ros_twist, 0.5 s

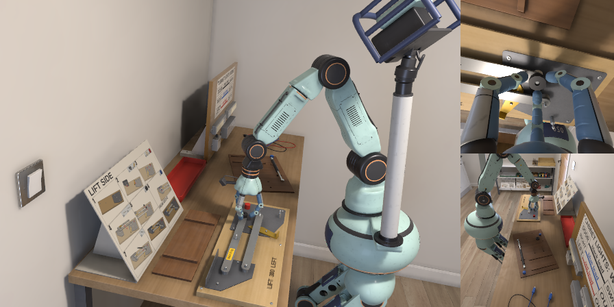R 377 151 53, 2 2 -100, -31 -95 -3, 35, tips 0 -26 146, 22 13 146, -22 13 146. Base. Camera 247 1396 784, 15 -91 -38, -98 -20 9

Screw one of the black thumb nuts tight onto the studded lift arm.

twist: {linear: {x: 0.001, y: 0.000, z: -0.001}, angular: {x: 0.00, y: 0.01, z: 2.08}}
gripper: {position: 0.038}
thumb: {thumb_x: 0.000, thumb_y: 0.000, thumb_z: 0.000}
index: {index_x: 0.000, index_y: 0.000, index_z: 0.000}
middle: {middle_x: 0.000, middle_y: 0.000, middle_z: 0.000}
cmd_vel: {linear: {x: 0.000, y: 0.000}, angular: {z: 0.000}}
